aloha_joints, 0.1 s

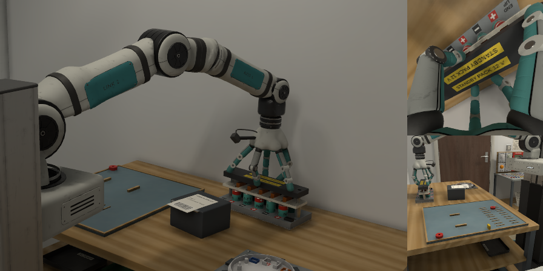R joints 20 63 49 0 68 -6, 736 -247 105, -1 1 -100, 97 -24 -1, 62, tips 0 -39 147, 102 -34 138, 24 31 147, -23 31 147, -102 -34 137. Torso joints 739. Base. Camera -782 -792 644, 87 43 -26, 45 -89 4
[0.353, 1.107, 0.862, 0.006, 1.184, -0.111, 0.39, 0.000, -0.039, 0.147, 0.102, -0.034, 0.138, 0.024, 0.031, 0.147, -0.023, 0.031, 0.147, -0.102, -0.034, 0.137, 0.739, 0.000, 0.000, 0.000]

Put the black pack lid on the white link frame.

[0.351, 1.103, 0.870, 0.007, 1.180, -0.112, 0.30, 0.000, -0.035, 0.146, 0.102, -0.033, 0.138, 0.023, 0.028, 0.146, -0.022, 0.028, 0.146, -0.102, -0.033, 0.138, 0.739, 0.000, 0.000, 0.000]
